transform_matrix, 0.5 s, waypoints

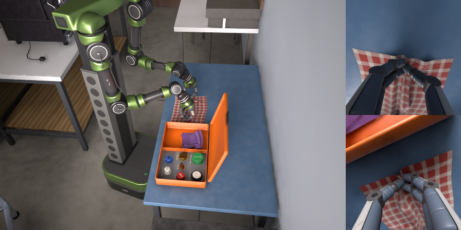R 445 12 17, 0 1 -100, -100 1 0, 0, tips 0 -6 146, 12 6 147, -12 4 146. L 388 213 17, 0 0 -100, 95 30 0, 0, tips 0 7 145, 12 -4 147, -12 -3 146. Base. Camera 927 -1199 1334, -31 64 -70, 92 39 -5
right matrix: -0.006 -1.000 0.002 0.445 -1.000 0.006 0.009 0.012 -0.009 -0.002 -1.000 0.017; gripper: 0.000; thumb: 0.000 -0.006 0.146; index: 0.012 0.006 0.147; middle: -0.012 0.004 0.146
left matrix: -0.302 0.953 0.003 0.388 0.953 0.302 -0.001 0.213 -0.002 0.002 -1.000 0.017; gripper: 0.000; thumb: 0.000 0.007 0.145; index: 0.012 -0.004 0.147; middle: -0.012 -0.003 0.146
base: 0.000 0.000 0.000

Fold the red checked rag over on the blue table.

right matrix: -0.005 -1.000 -0.004 0.444 -1.000 0.005 0.000 0.013 0.000 0.004 -1.000 0.056; thumb: 0.000 0.016 0.133; index: 0.012 -0.013 0.137; middle: -0.012 -0.013 0.138
left matrix: -0.302 0.953 -0.001 0.387 0.953 0.302 -0.001 0.216 -0.001 -0.002 -1.000 0.057; thumb: 0.000 -0.014 0.133; index: 0.012 0.012 0.138; middle: -0.012 0.013 0.138
